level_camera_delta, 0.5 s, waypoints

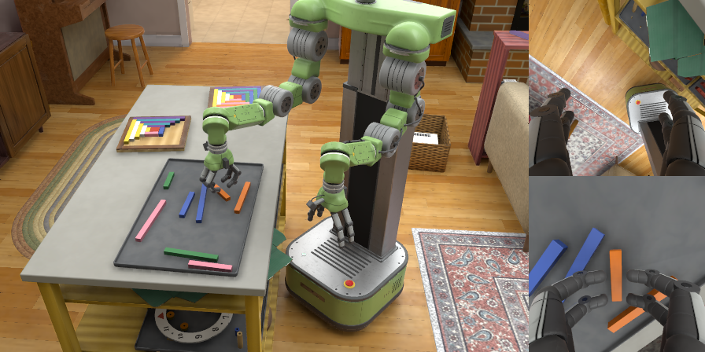R -163 1013 1405, 0 100 1, 81 0 58, 24, tips 18 -20 130, 18 20 130, -18 20 131, -18 -21 131. L 181 1015 1190, 0 100 0, -55 0 84, 126, tips 18 74 147, 18 -74 147, -18 -74 147, -18 74 147. Base. Camera 1848, -1 57 82, 100 2 0

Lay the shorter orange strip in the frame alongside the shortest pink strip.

R500524500500500500499t500501500i500499500m500500500r500500500 L500500500 B500500500
